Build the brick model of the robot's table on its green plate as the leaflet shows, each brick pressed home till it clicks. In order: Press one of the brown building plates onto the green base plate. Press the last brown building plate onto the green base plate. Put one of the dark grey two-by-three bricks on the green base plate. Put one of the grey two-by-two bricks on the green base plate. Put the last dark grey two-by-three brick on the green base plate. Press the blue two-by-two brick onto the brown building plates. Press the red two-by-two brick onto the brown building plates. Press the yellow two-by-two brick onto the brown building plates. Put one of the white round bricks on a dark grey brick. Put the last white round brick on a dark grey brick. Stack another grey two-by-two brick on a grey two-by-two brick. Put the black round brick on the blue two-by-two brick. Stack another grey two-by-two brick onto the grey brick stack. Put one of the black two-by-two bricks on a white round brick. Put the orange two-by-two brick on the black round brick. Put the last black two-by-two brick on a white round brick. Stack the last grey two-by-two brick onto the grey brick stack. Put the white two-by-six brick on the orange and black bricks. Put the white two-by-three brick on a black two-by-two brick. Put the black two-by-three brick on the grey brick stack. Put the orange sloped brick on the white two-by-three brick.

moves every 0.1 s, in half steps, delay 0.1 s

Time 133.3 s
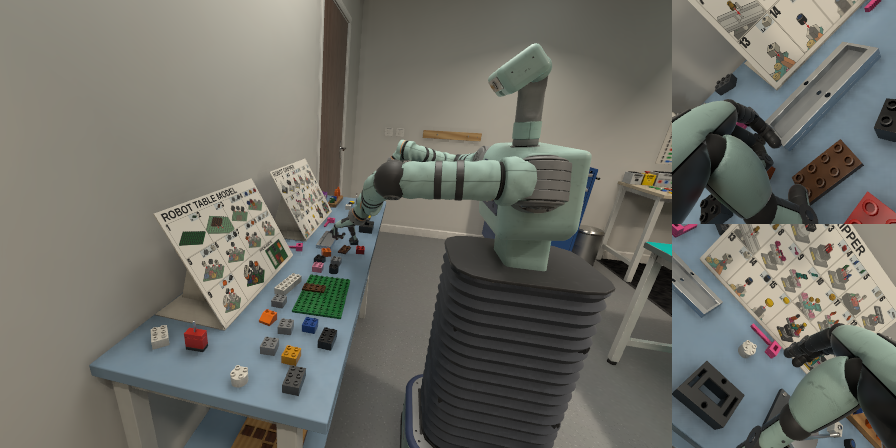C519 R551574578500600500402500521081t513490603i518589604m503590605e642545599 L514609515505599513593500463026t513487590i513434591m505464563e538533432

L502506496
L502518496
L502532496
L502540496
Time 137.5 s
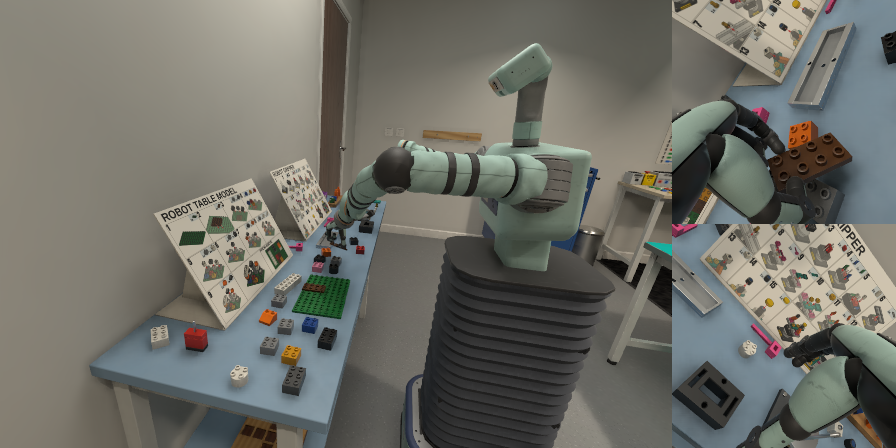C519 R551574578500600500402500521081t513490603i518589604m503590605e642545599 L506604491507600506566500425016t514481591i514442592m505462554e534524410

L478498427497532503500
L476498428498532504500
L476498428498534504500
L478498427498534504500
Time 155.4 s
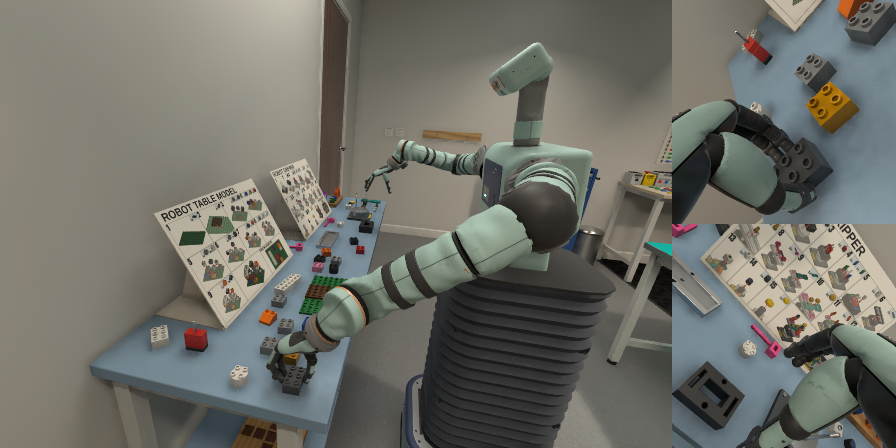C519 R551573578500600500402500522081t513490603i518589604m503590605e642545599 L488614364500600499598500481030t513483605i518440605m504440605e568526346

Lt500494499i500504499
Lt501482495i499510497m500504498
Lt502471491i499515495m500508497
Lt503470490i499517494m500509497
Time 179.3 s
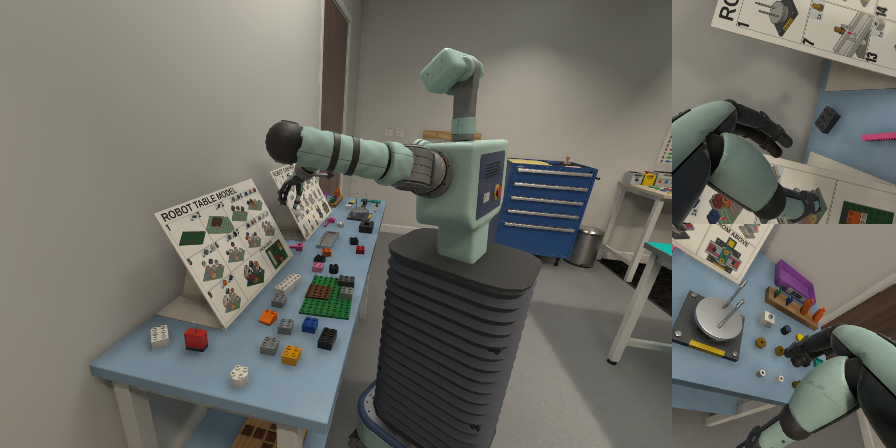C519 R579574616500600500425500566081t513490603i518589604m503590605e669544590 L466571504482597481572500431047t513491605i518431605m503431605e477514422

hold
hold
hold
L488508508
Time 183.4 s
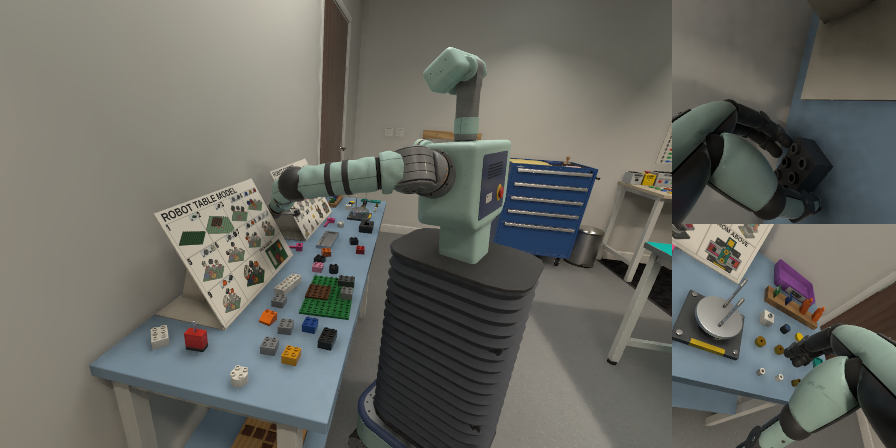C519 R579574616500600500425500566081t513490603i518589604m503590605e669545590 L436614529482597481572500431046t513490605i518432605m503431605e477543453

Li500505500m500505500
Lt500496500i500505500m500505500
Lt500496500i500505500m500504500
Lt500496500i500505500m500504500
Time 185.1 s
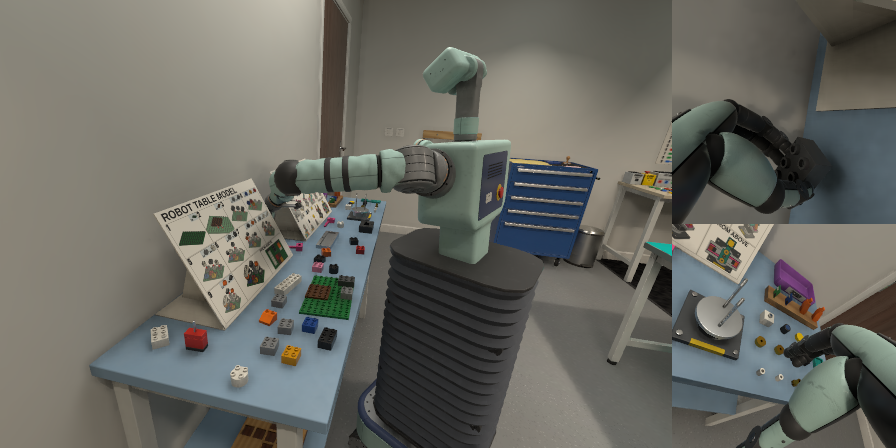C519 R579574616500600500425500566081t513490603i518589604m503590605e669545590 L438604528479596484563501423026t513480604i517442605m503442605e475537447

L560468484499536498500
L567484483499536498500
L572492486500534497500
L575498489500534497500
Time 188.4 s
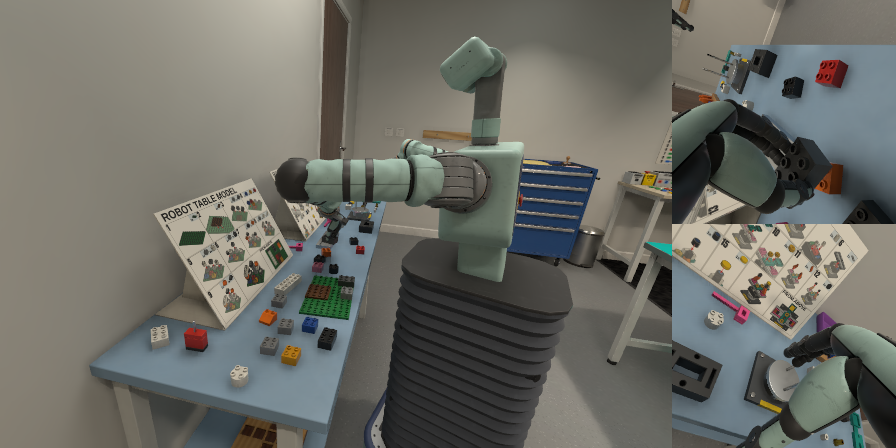C519 R556572581500600501413500550081t513490603i518589604m503590605e649544575 L502599496476596512456500410026t513480604i517442605m503442605e485531405

B491509514
B494510513
B488520526
B480532542
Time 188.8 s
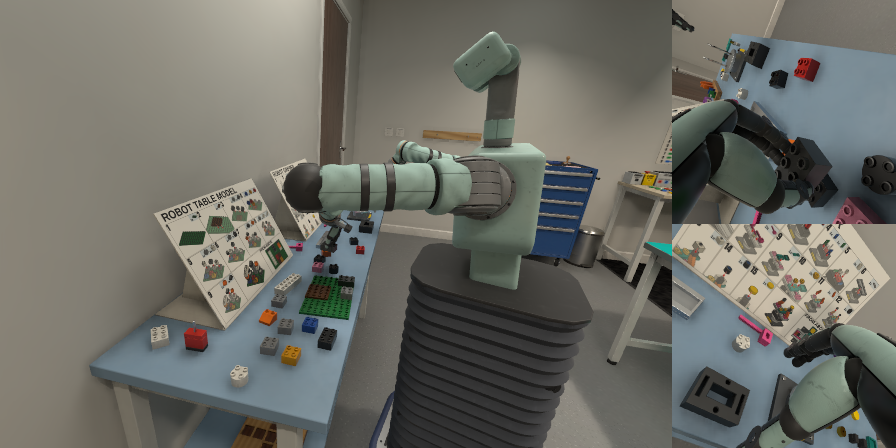C519 R549574572500600500410500544081t513490603i518589604m503590605e642545569 L501599483475596509462499408026t513480604i517442605m503442605e490531389

B475541553
B473544557
Lt502471489i500519494 B475541553
B480533543
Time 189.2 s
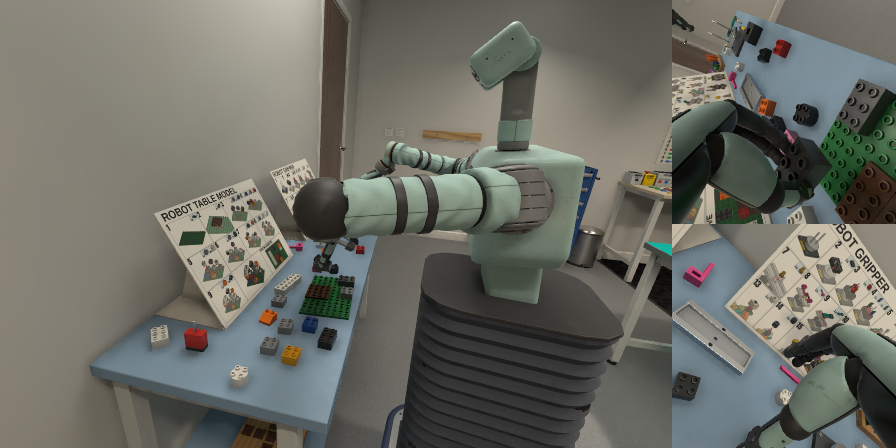C519 R532573540500600501405500530081t513490603i518589604m503590605e625544554 L498599445474596507476500403026t513480604i517442605m503442605e502531352

B487520527
hold
hold
hold
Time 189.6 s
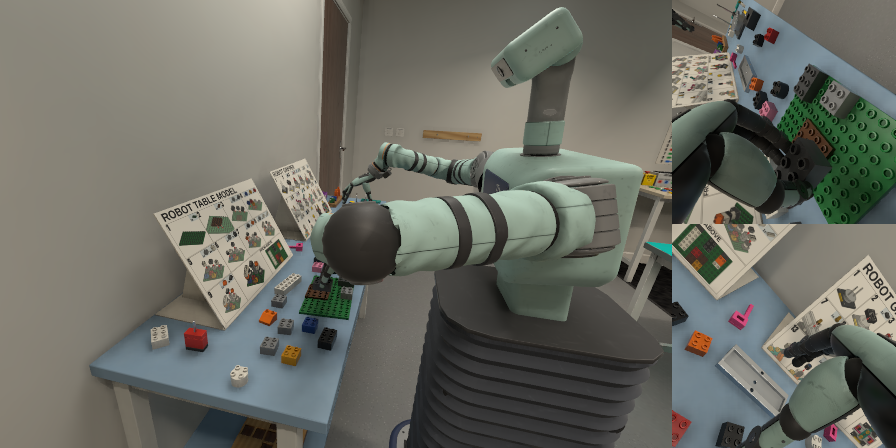C519 R525573522500600501402500522081t513490603i518589604m503590605e616545544 L499599425474596504484500401026t512480604i517442605m503442605e511531333

hold
hold
hold
hold
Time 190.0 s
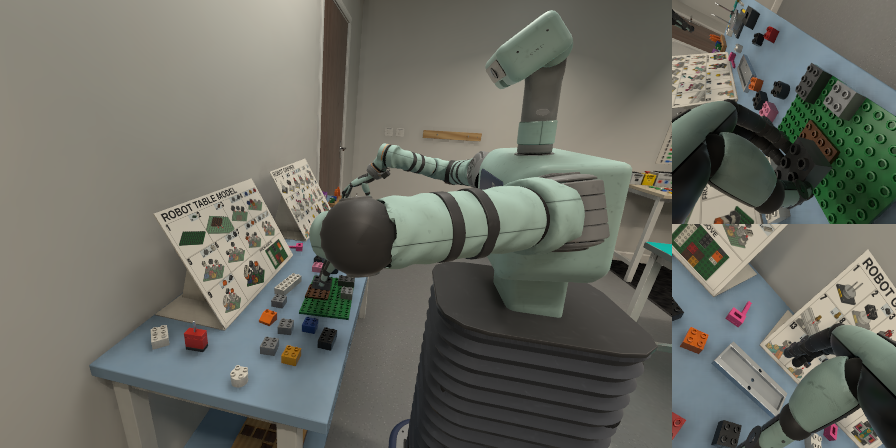C519 R525574524500600500402500522081t513490603i518589604m503590605e616545544 L499599426474596504484500401026t512480604i517442605m503442605e511531333

hold
hold
hold
L518500493
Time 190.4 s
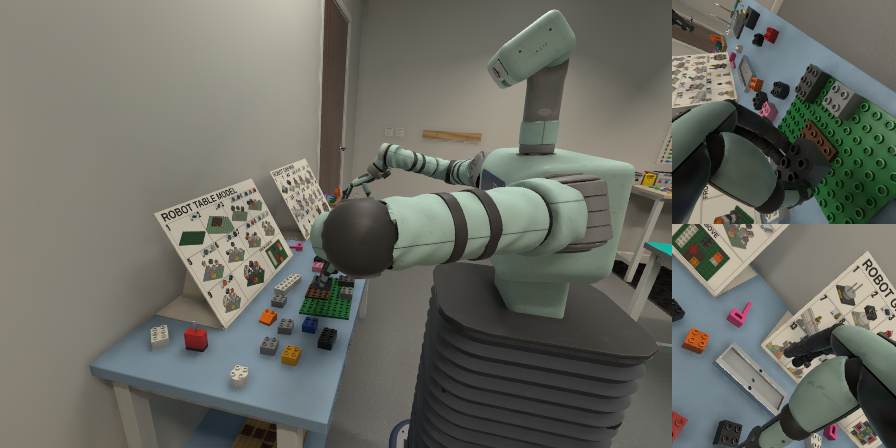C519 R525574524500600500402500522081t513490603i518589604m503590605e616545544 L499599426474596504484500401026t512480604i517442605m503442605e511531333

L535506486
L550512482500498500500
L557516481
L542522485
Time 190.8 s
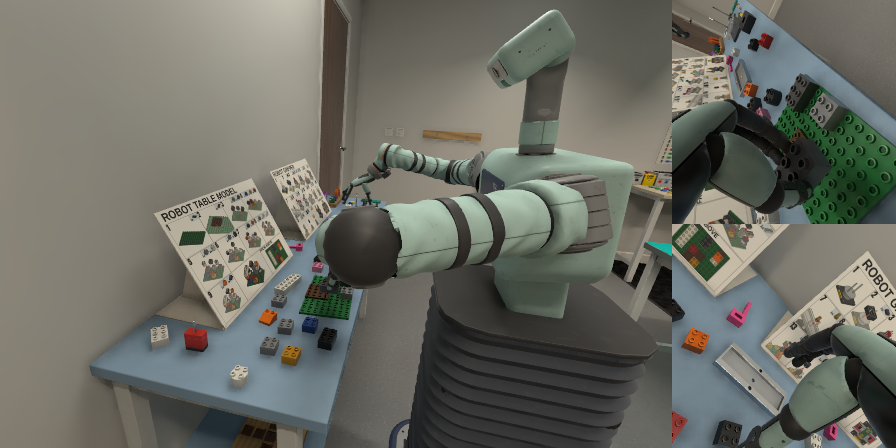C519 R525574524500600500402500522081t513490603i518589604m503590605e616545544 L505601424474596504485500401026t512480604i517442605m503442605e512534330

L522524492499500498500
L510514497
hold
hold
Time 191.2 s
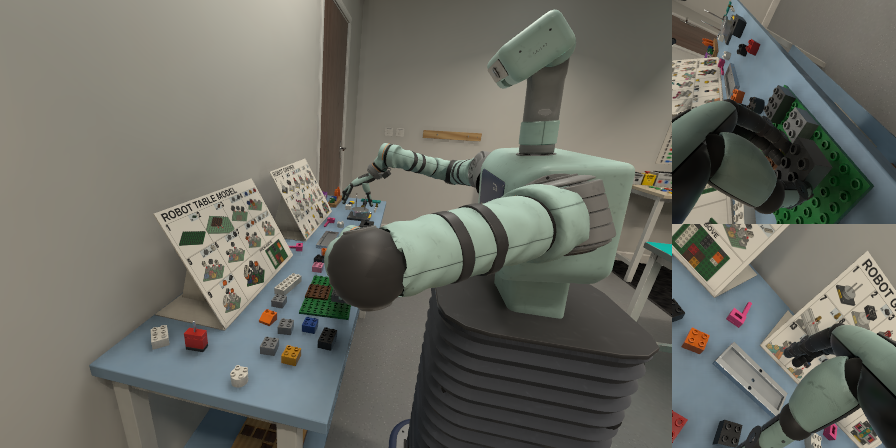C519 R525574524500600500402500522081t513490603i518589604m503590605e616545544 L511605422474597503485499401026t512480604i517442605m503442605e513538329

hold
hold
hold
L502498496
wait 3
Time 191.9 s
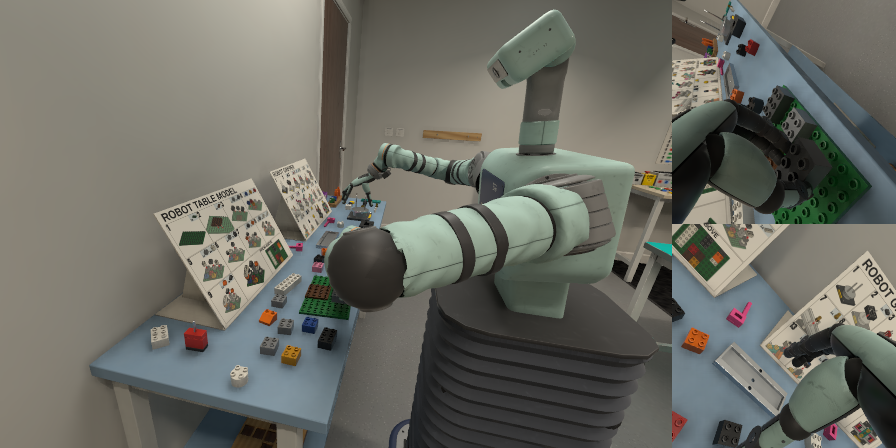C519 R525574524500600500402500522081t513490603i518589604m503590605e616545544 L511605422474597503485499401026t512480604i517442605m503442605e513538329

L500510497502500499500
L502524496503498497500
L502522496
L502516499
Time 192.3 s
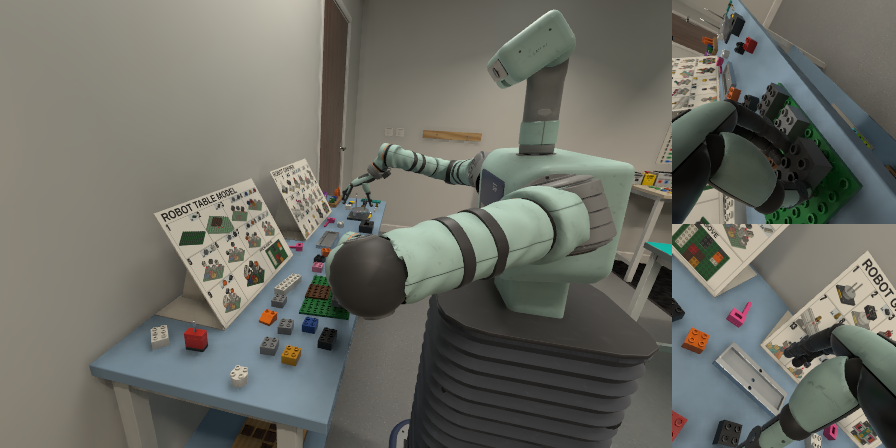C519 R525574524500600500402500522081t513490603i518589604m503590605e616545544 L511609422476597504486500401026t512480604i517442605m503442605e513541328

L503510497
L503506495
L503502497
L503500503
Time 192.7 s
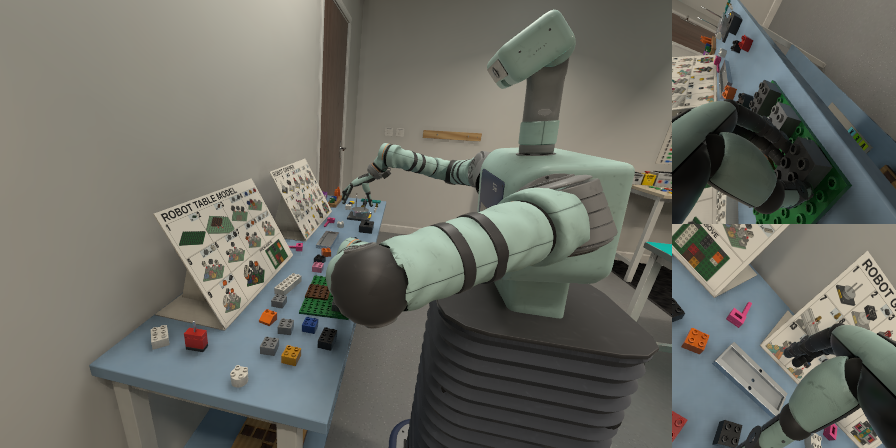C519 R525574524500600500402500522081t513490603i518589604m503590605e616545544 L512611422476597504486501401026t512480604i517442605m503442605e514543328

L500500503
L496500498
hold
L500500494
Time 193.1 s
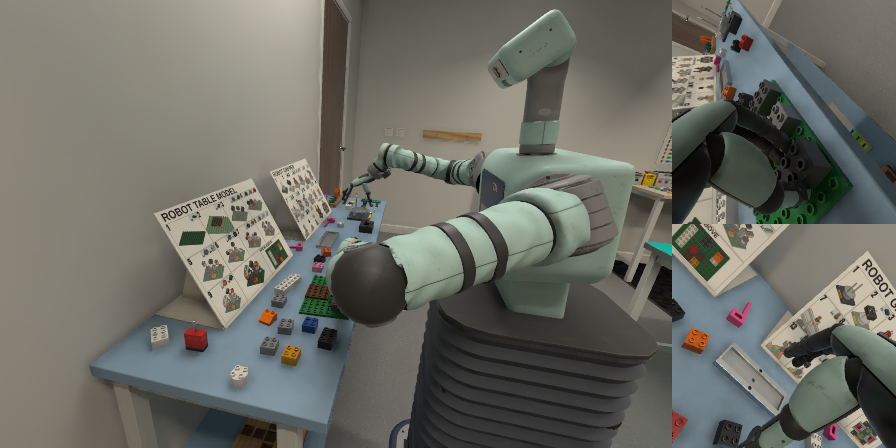C519 R525574524500600500402500522081t513490603i518589604m503590605e616545544 L511612422476597504486501401026t512480604i517442605m504442605e514543329

L502506496
L503514497
L500518497
L500520497t505471489i500519494m500510496
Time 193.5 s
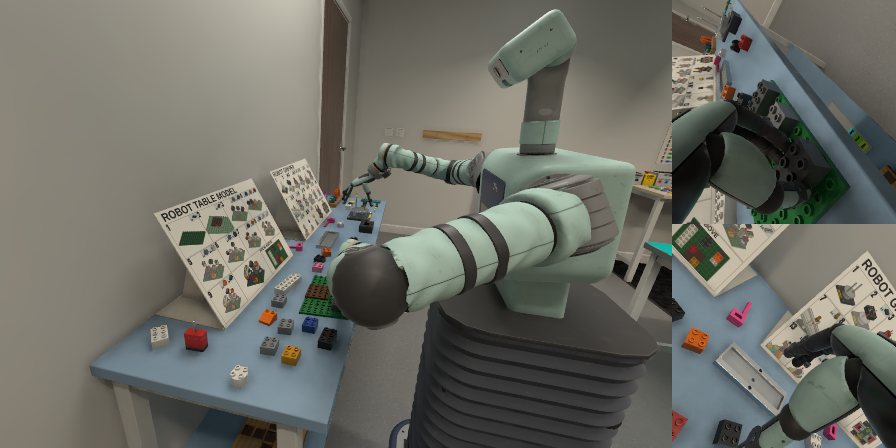C519 R525573524500600500402500522081t513490603i518589604m503590605e616545544 L512613422475597504486501401026t511480604i517442605m503442605e514544328

L500518497
L500514497
L500506497
L500496497
L500496497
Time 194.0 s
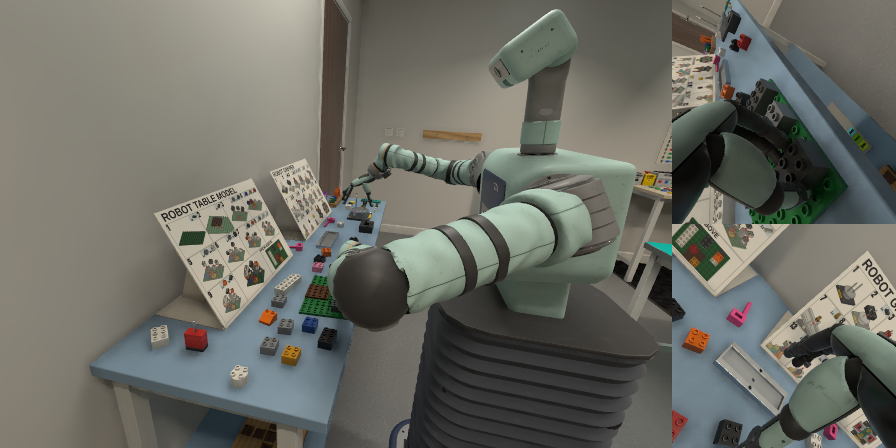C519 R525574524500600500402500522081t513490603i518589604m503590605e616545544 L511613422475597504486501401026t511480604i517443605m503442604e514545329

hold
hold
R499500483t500505501i500495501m500494500 Lt501485496i500510497m500505499
R493504464t500511501i500489501m500489500 Lt500501500i500501500m500501500
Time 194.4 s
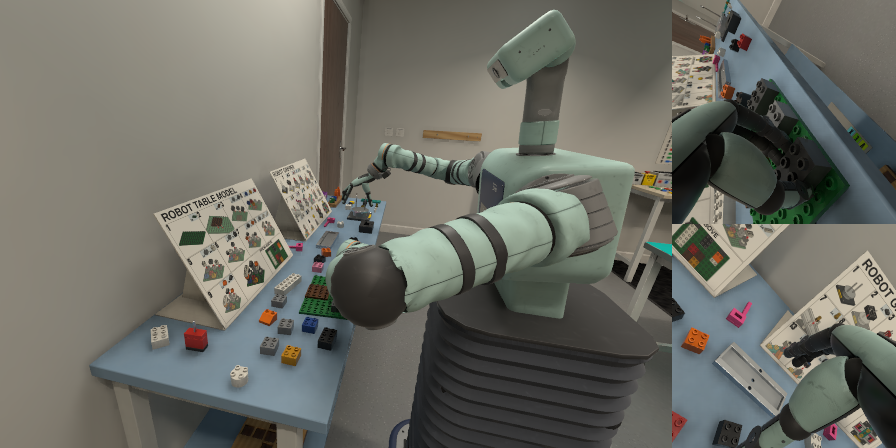C519 R525574524500600500402500522081t513490603i518589604m503590605e616545544 L511613422476597504486501401026t512480604i518442605m503442604e514544329

R488508445t500511501i500488501m500488500 Li500499500m500499500
R483512430t500512500i500489500m500488500 L502494496t500501500i500498500m500498500
R479516416t500511500i500489500m500488500e434534487 L502480496t500501500i500498500m500498500
R477518404i500494500m500493500e421544481 L500466494t500502500i500498500m500498500
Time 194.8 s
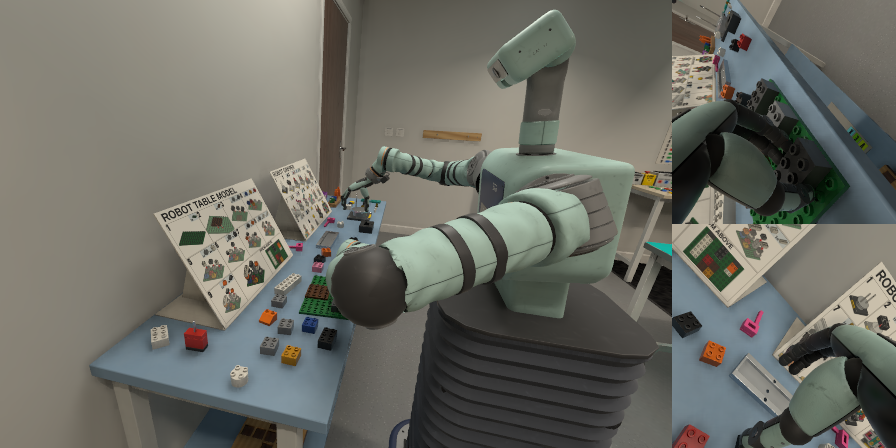C519 R522576513500600501403500522062t513502605i518576606m503577605e608547544 L511612422476597504486500401030t512483604i518440606m503440605e514544328

R477518399t500508500i500495500e413544471 L492460475500490497500t501508500i500493500m500492500
R475520398t500501500i500499500m500498500e409540464 L486460452500480494500i500492500m500492500
R475518398t500502500i500498500e412540454 L476462428500474494500m500495500
R476520397t501513498i500491499m500494499e414542447 L471470412499468493500t500502500
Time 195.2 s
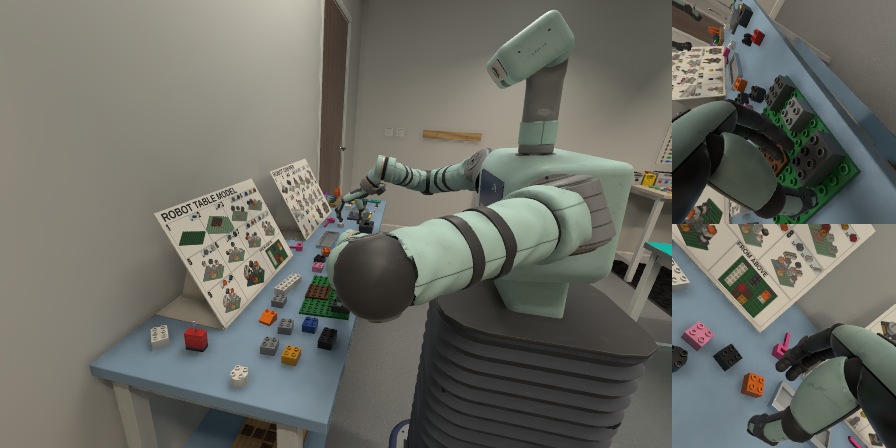C519 R516581492500600501403500522046t513511605i518569606m503570605e590555538 L509605417477597502494501400042t513488605i518434606m503433605e515538323

R477518399t500501500i500498500m500498500e418538441 L468474406501464492500
R476520400t500506500i500496500m500497500 L468476406501464492500
R476520400t499495500i500503500m500501500 L468474406501464492500
R477520402 L468476406502464490500
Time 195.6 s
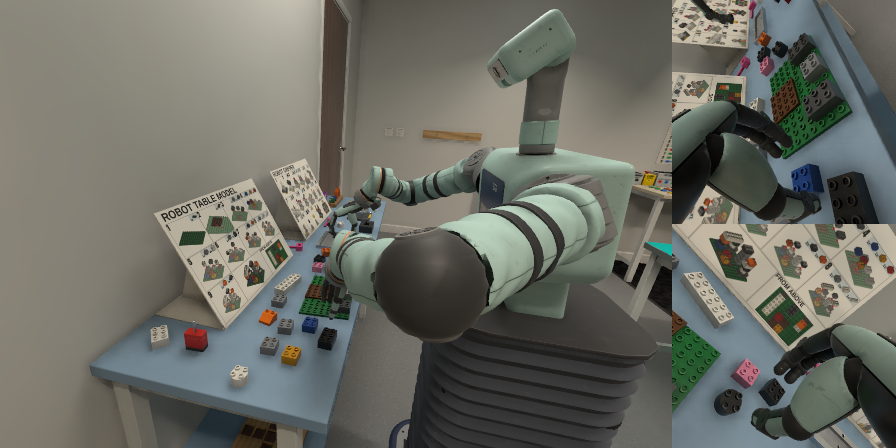C519 R510586470500600501403500522037t513516604i518564605m504566605e571564525 L502599396483599498520501402046t513490604i518431605m503432605e525529307

R477520402t500496500m500501500 L468476406502464490500
R477520402 L468474406502464493500
R476520403 L468474409502466493500
R477520404 L468476409504466492500
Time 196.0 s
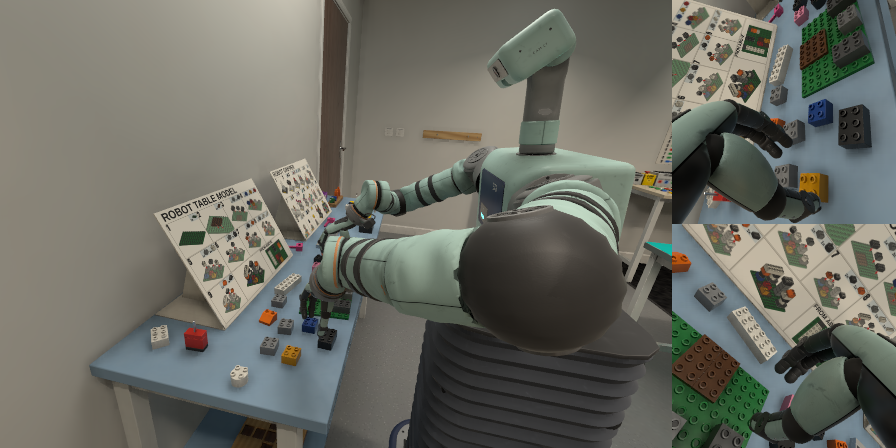C519 R504592447500600501403500522041t513513604i518566605m504566605e557568507 L495594375491599496546501411046t513490604i518431605m503432605e537521295

R477520404 L468476406505464493500
R476520403 L469476408503464495500
R477520404 L474478423503470495500
R477520407 L479480434503476497500
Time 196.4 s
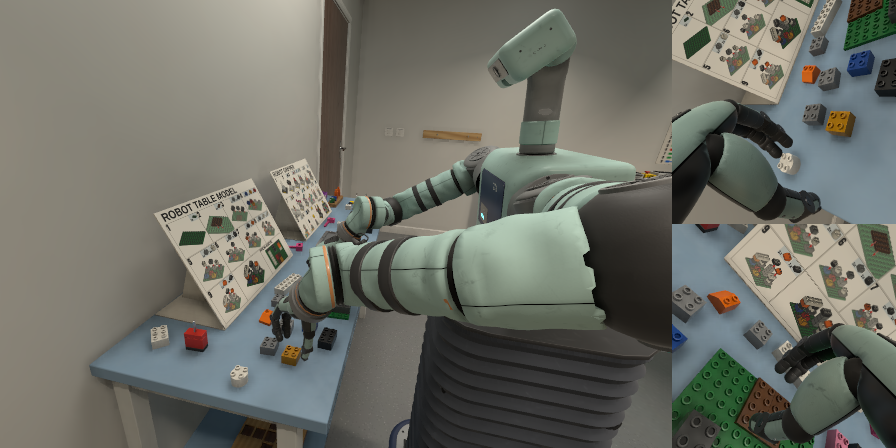C519 R498597425501600501403500522042t513512604i518566605m504566605e549570487 L488589354497600498568501427046t513490604i518431605m503432605e549514289

R478520419 L484484450503480497500
R484518435 L489488468502486499500
R491518458 L496492485500494500500
R495518478
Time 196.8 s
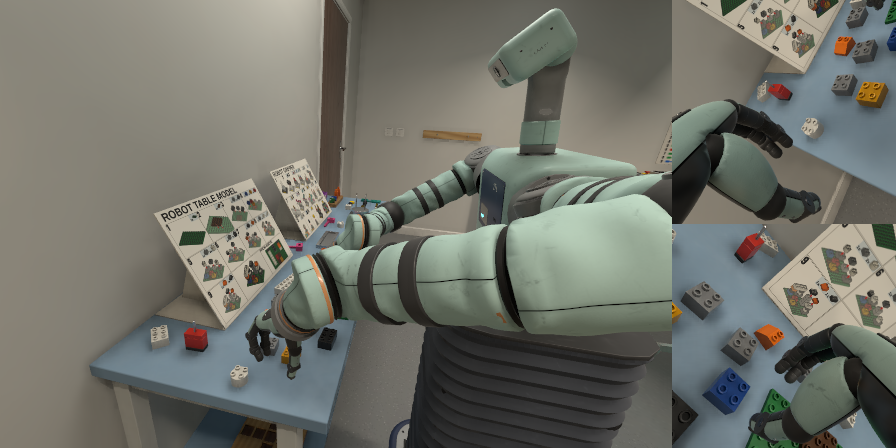C519 R493602406500600502402500522042t513512604i518566605m504566605e545568470 L483587343500600501579501438046t513490604i518431605m503432605e554511287

R499510493
L503496503
hold
hold
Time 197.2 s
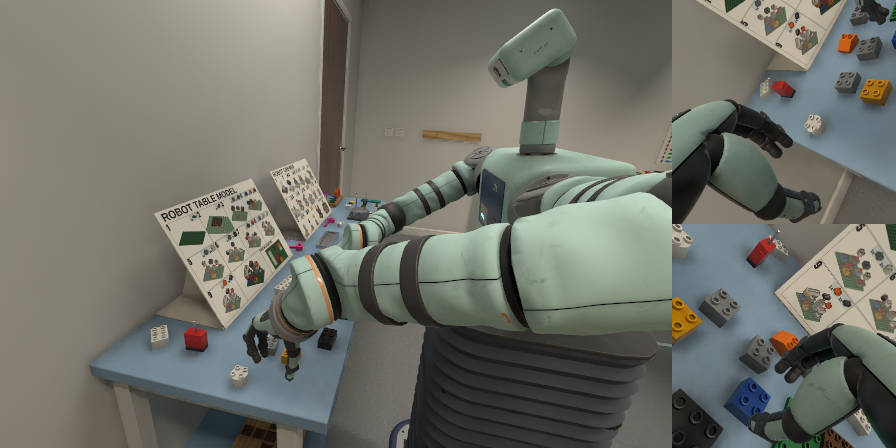C519 R492605403500600501402500522042t513512604i518566605m504566605e545568467 L483586342500600501579501439046t513490604i518431605m503432605e554511287

hold
hold
L504496505
R501498504
hold
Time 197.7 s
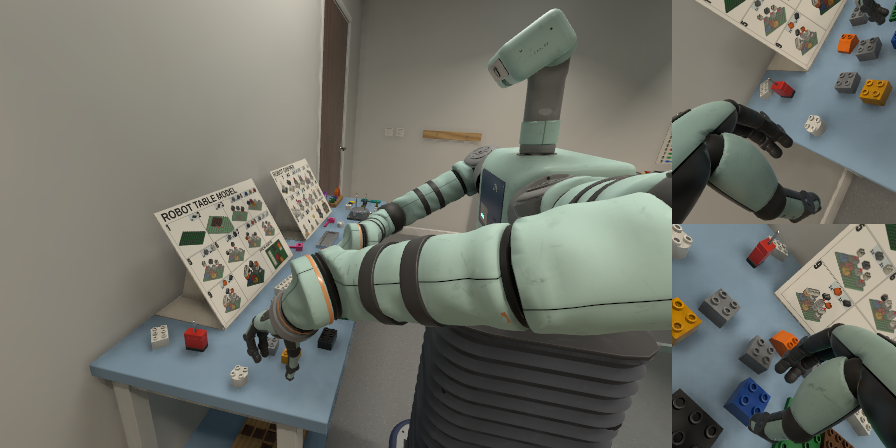C519 R492605403500600501402500522042t513512604i518566605m504566605e545568467 L483586342500600501579501439046t513490604i518431605m503432605e554511287

L503496503
hold
hold
R500506500
R500516500497500500500
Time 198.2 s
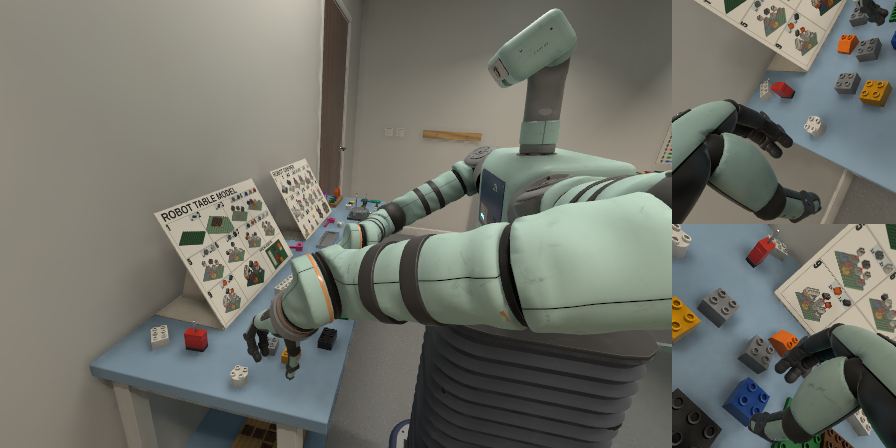C519 R492605403500600501402500522042t513512604i518566605m504566605e545568467 L483586343500600501579501439046t513490604i518431605m503432605e554511287

R502528499
R501534502e500502500
R503528503
R503518503
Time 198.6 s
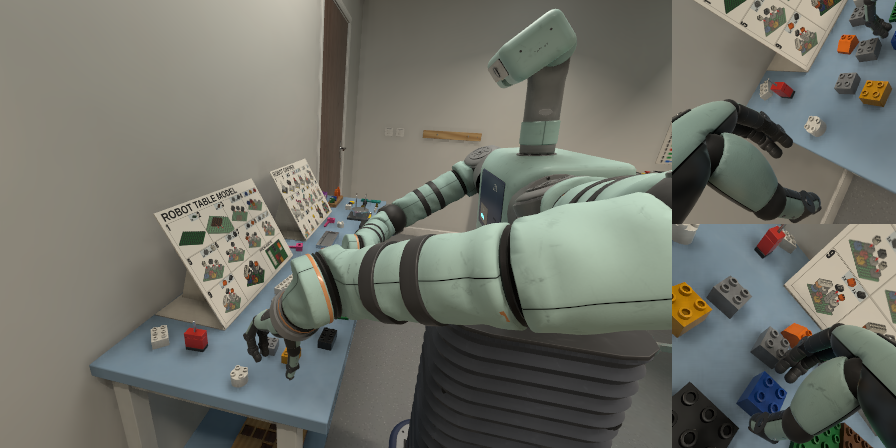C519 R492612403500600499402500522042t513512604i518566605m504566605e546569467 L483586343500600501579501439046t513490604i518431605m503432605e554511287

R503508500
hold
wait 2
Rt500506500i500495500m500495500
hold
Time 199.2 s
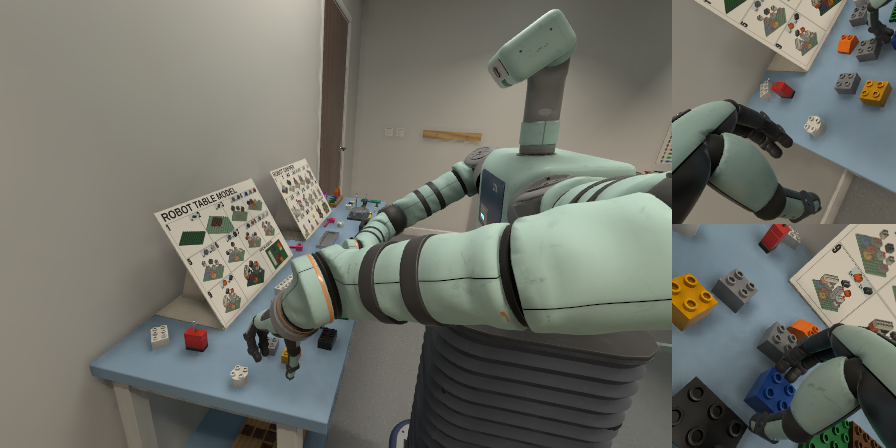C519 R492614403500600499402500522042t513512604i518566605m504566605e546570467 L483586343500600501579501439046t513490604i518431605m503432605e554511287

Ri500495500m500495500
Rt500504500i500495500m500495500
Rt500504500i500495500m500495500
Rt500499500i500495500m500495500
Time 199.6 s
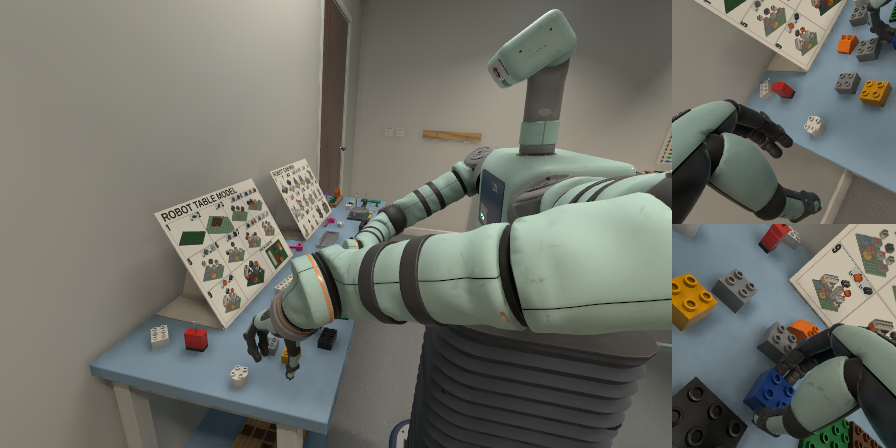C519 R492614403500600499402500522031t513518604i518561605m504561605e546570467 L483586343500600501579501439046t513490604i518431605m503432605e554511287

Rt500506499i500497499m500499499
Rt501518495i500491497m500496498
Rt503529490i499485495m500493497
Rt503529489i499483494m500491497
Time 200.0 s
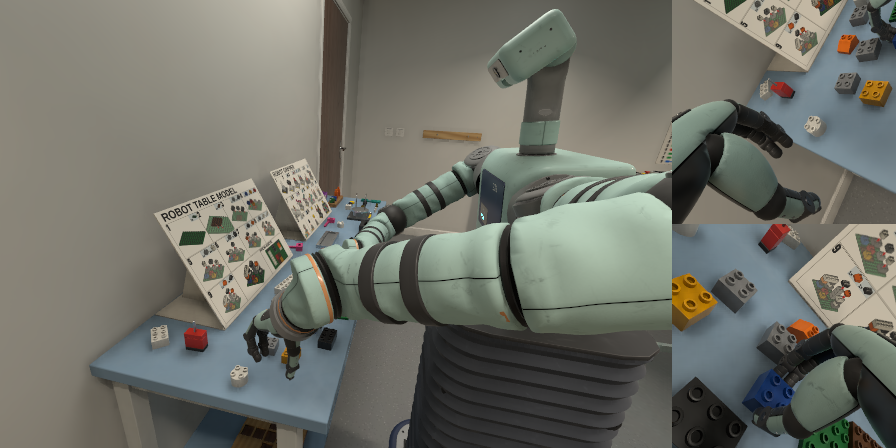C519 R492614403500600499402500522028t513518604i518558605m504559605e546570467 L483586343500600501579501439046t513490604i518431605m503432605e554511287

R503490503t503528490i499481494m500490497
R503476503
R503462510500498500500
R504450523
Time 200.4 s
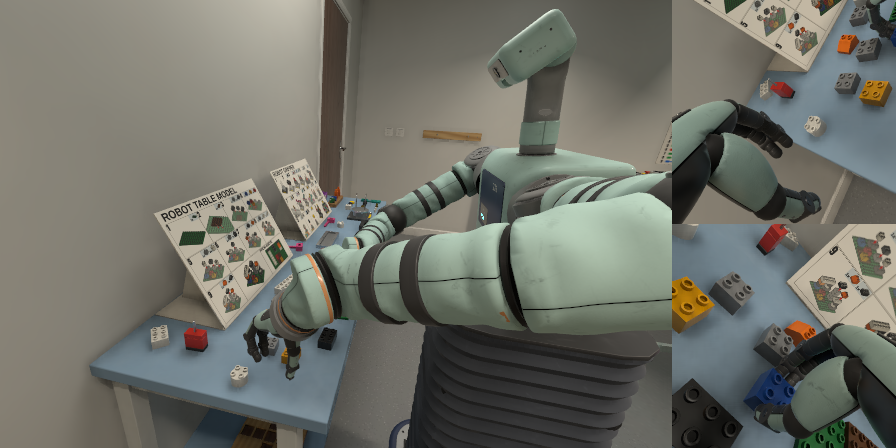C519 R492612403500600499402500522026t513520604i517558605m503559605e546570467 L483586343500600501579501439046t513490604i518431605m503432605e554511287

R506450545500498500500
R508462572500496500500
R510476589e509498582
R511488593500498500500
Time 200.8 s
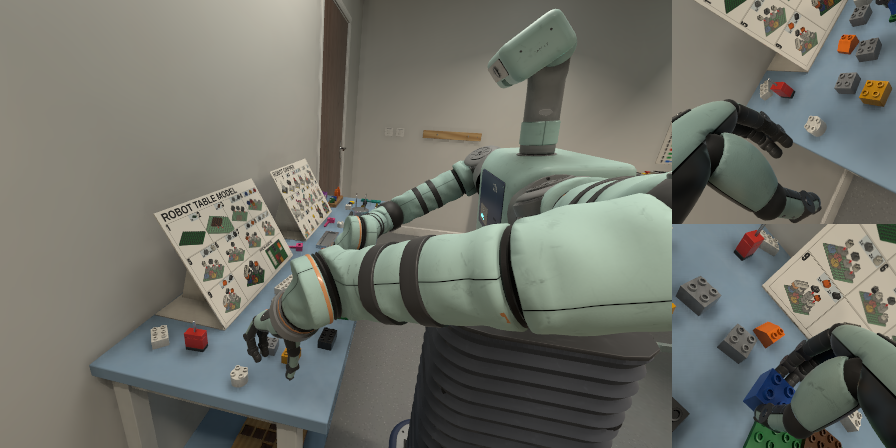C519 R493603413500600499402500520026t513520604i517558605m503558605e546569477 L483586343500600501579501439046t513490604i518431605m503432605e554511287

R511496593502496499500
R509498594502496499500
R509498594
R511498593500498500500
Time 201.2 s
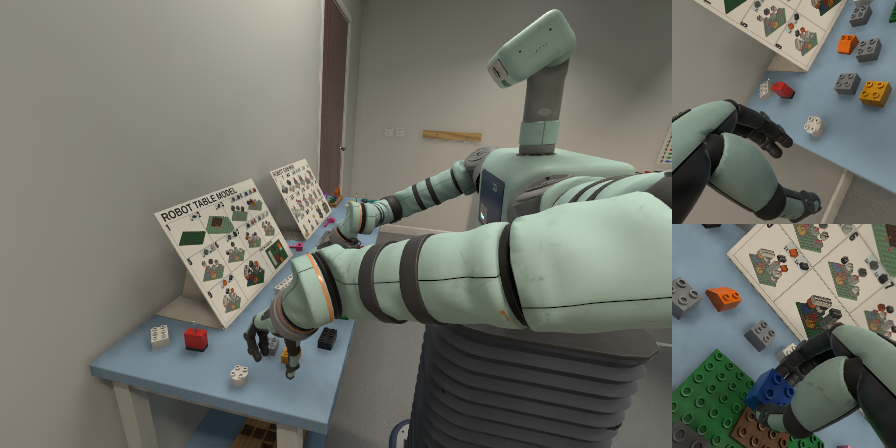C519 R495601433500600499401500517026t513520604i517558605m503558605e551569496 L483586343500600501579501439046t513490604i518431605m503432605e554511287

R510500586500496500500e535484573
R508504574t502528490
R507510555502498499500
R505516530
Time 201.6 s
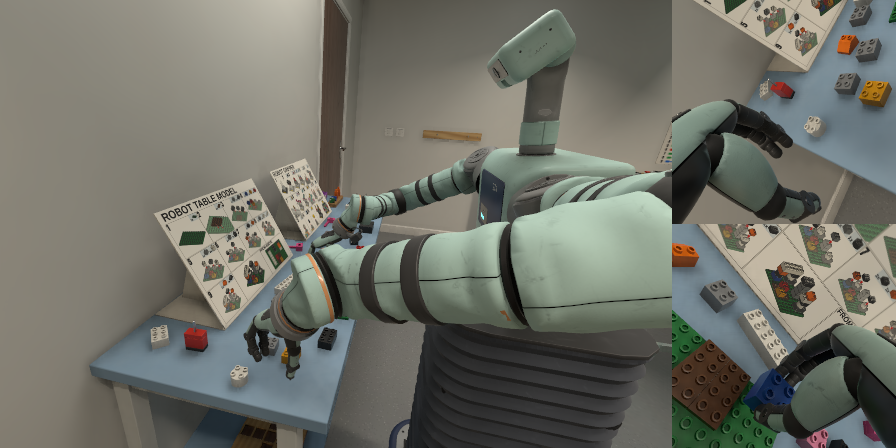C519 R496602452500600499401500515026t513520604i517558605m503558605e560567512 L483586343500600501579501439046t513490604i518431605m503432605e554511287

R503516510
R503508503
hold
hold
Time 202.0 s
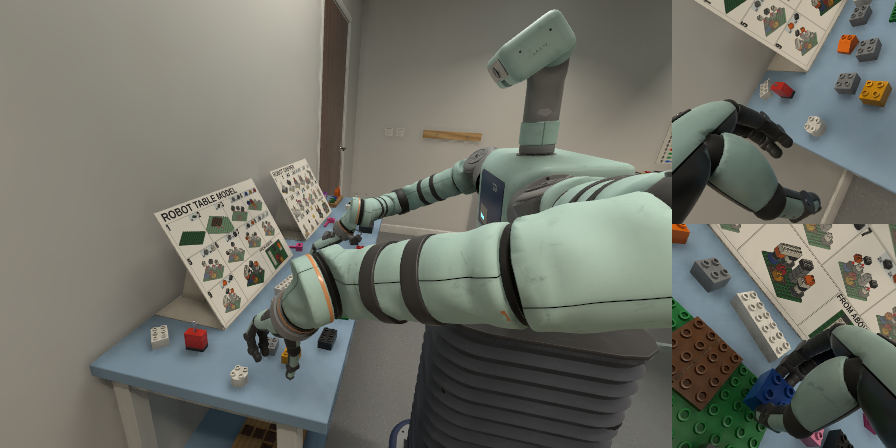C519 R497605456500600500401500514026t513520604i517558605m503558605e562568515 L483586343500600501579501439046t513490604i518431605m503432605e554511287

R503510500498496501500
R503522500500494503500
R503522500500496503500
R503516500
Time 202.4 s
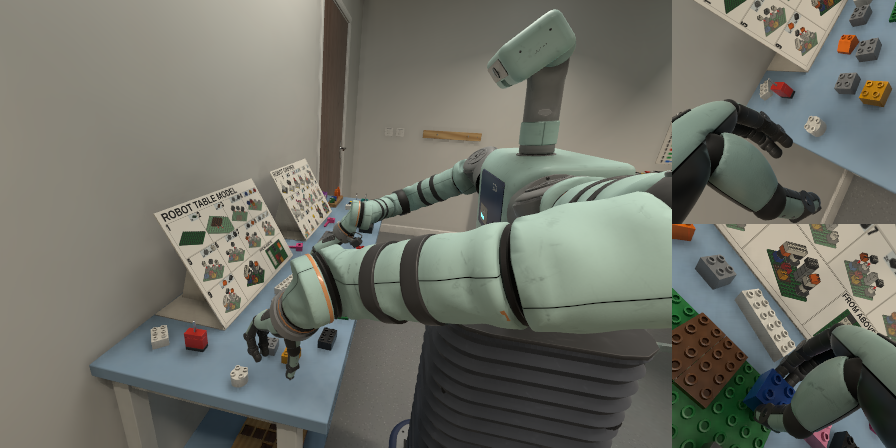C519 R497608456500600500401500512026t513520604i517558605m503558605e563569515 L483586343500600501579501439046t513490604i518431605m503432605e554511287

R504512499
R503508497t501528490
R504502502
R502500506
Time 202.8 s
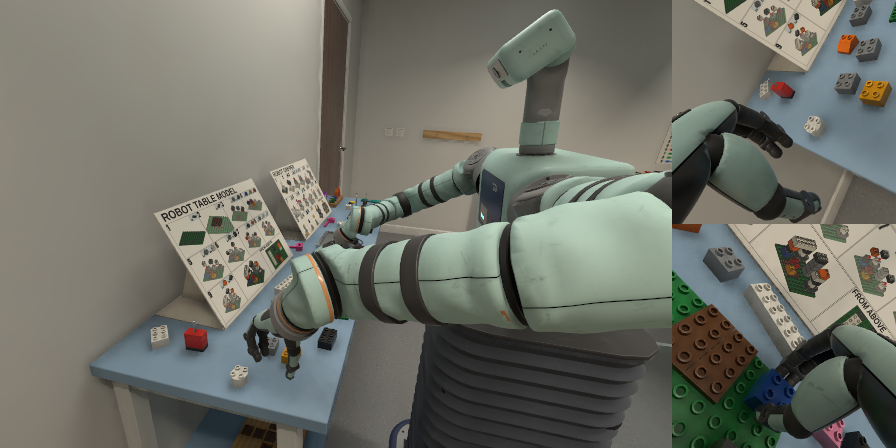C519 R497612455499600499401499511026t513520604i517558605m503558605e564570514 L483586343500600501579501439046t513490604i518431605m503432605e554511287

R500498506
R498498504
R500498500
R502500496
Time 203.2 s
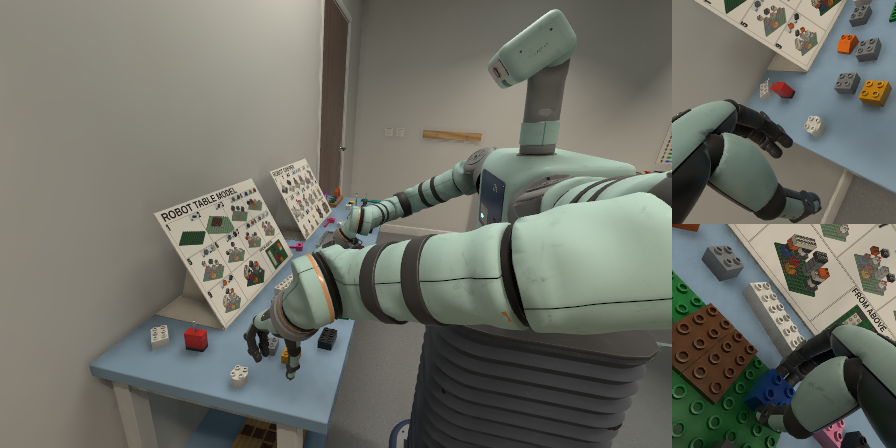C519 R497612455499600499401499511026t512520604i517558605m503558605e564570514 L483586343500600501579501439046t513490604i518431605m503432605e554511287

R502504499
R504510502
R504514502
R501516502
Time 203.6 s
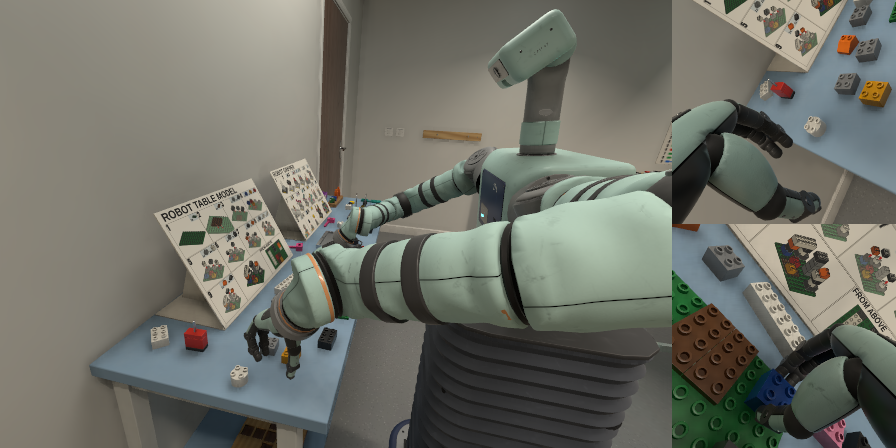C519 R497612455499600499401499511026t512520604i516558605m503558605e564571514 L483586343500600501579501439046t513490604i518431605m503432605e554511287

R501512502
hold
R503504500
R504498502
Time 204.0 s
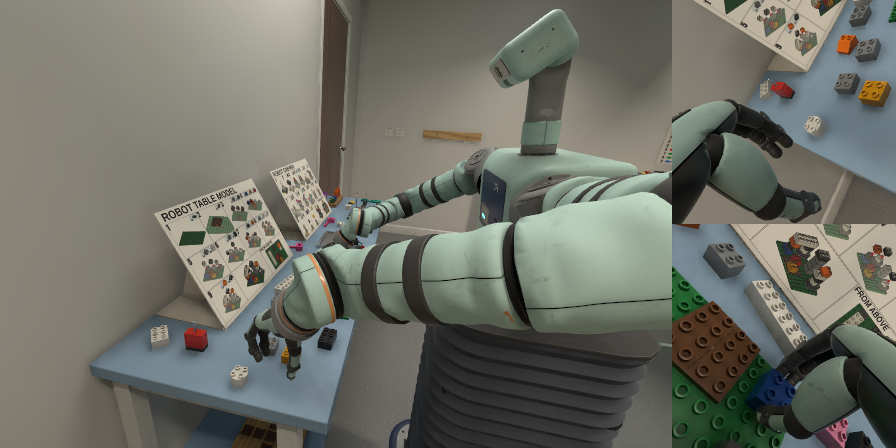C519 R497613455499600499401499511026t512520604i516558605m503558605e565571514 L484586343500600501579501439046t513490604i518431605m503432605e554511287

R503498500
R503498500
hold
hold
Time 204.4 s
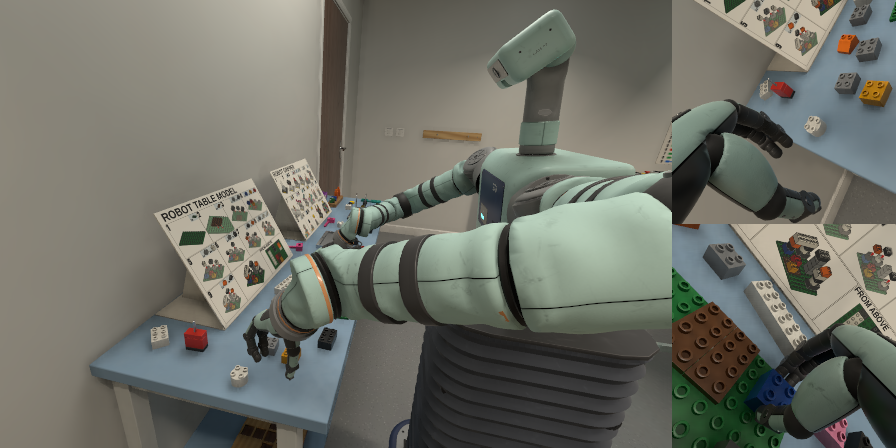C519 R497613455499600499401499511026t512520604i516558605m503558605e565571514 L483586343500600501579501439046t513490604i518431605m503432605e554511287

Rt501522493i501486496m501493498
Rt500508498i500495499m500497499
Rt500499500i500501500m500501500
Rt500499500i499501500m500501500
Rt500498500i500502500m500502500
Rt500498500i500502500m500502500
Rt500494500i500505500m500506500
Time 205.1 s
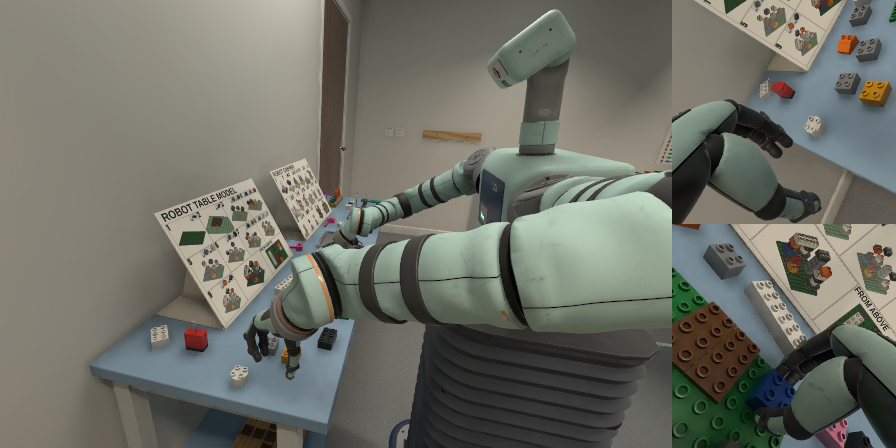C519 R497613455499600499401499511031t512518604i516561605m503561605e565571514 L483586343500600501579501439046t513490604i518431605m503432605e554511287

Rt500492500i500509500m500508500
Ri501506500m500506500
Rt501497500
hold
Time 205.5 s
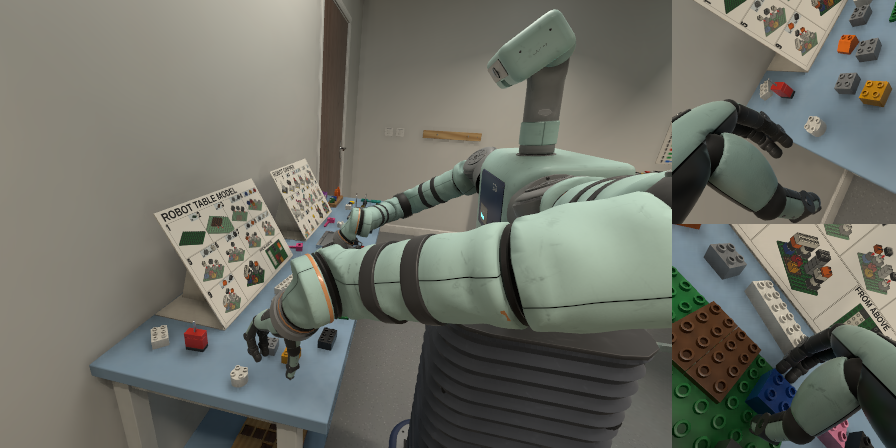C519 R497613455499600499401499511045t512511604i517568605m503568605e565571514 L483586343500600501579501439046t513490604i518431605m503432605e554511287

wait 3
R503494503
R503482503
R504470505
R512466521
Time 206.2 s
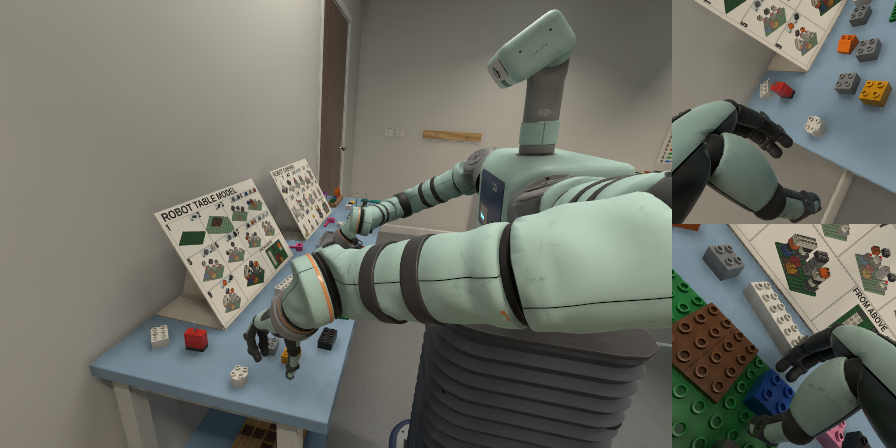C519 R497611455499600499401499511046t513510604i517568605m503569605e565570514 L483586343500600501579501439046t513490604i518431605m503432605e554511287

R524466540
R537474563e538470554
R545484578
R547490583
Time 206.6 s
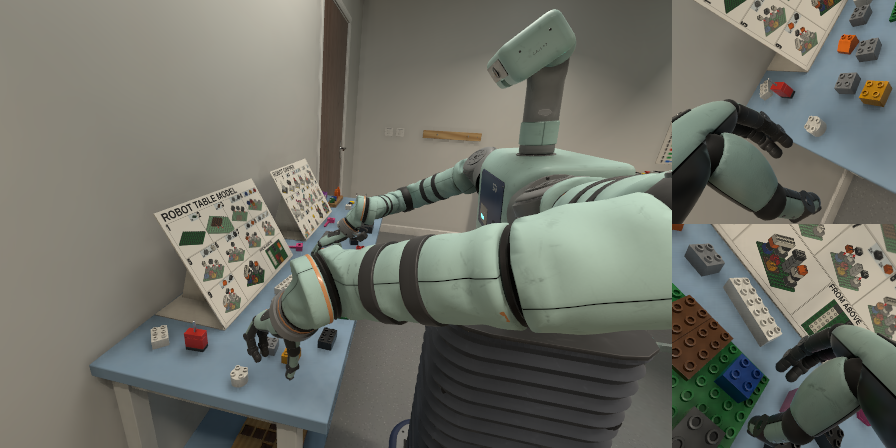C519 R501605464499600499401499511046t513510604i517568605m503569605e569566523 L483586343500600501579501439046t513490604i518431605m503432605e554511287

R548494585500500497500
R547494583
R547494583
R547494583
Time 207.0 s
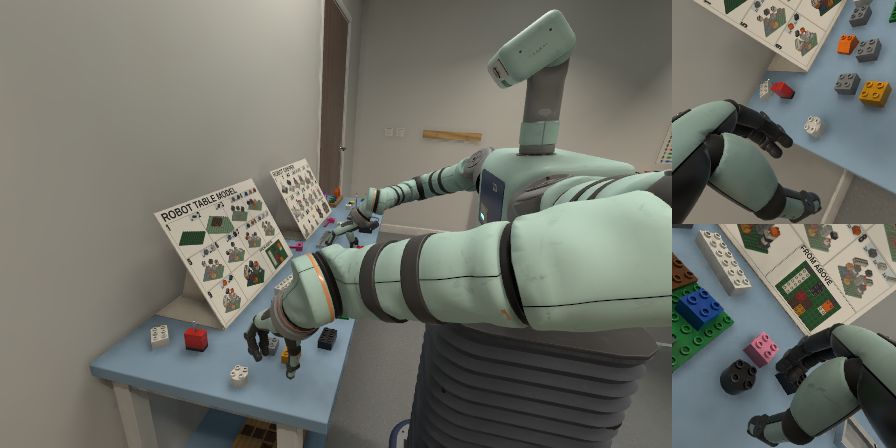C519 R511604482499600499401500511046t513510604i517568605m503569605e585558536 L483586343500600501579501439046t513490604i518431605m503432605e554511287

R548494582
R548494582502500499500
R547494581
R539496571
